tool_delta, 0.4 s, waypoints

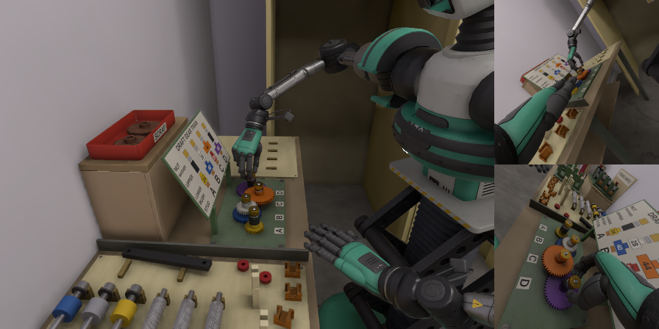R -2 473 832, 0 100 0, -46 0 -89, 29, tips 15 24 124, 24 68 125, 7 69 126, -10 41 60, -22 40 54. L 178 497 445, -23 88 41, 46 47 -75, 30, tips 55 -104 74, 27 -144 97, 4 -153 102, -17 -145 98, -40 -122 85. Base. Camera 547, -2 47 88, 100 3 0

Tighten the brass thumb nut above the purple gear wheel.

R499501499499500397501t500500500i500502501m500501500r500499505l501499504 L500500500500500500499t500500499i501501500m500501500r500500500 B500500500
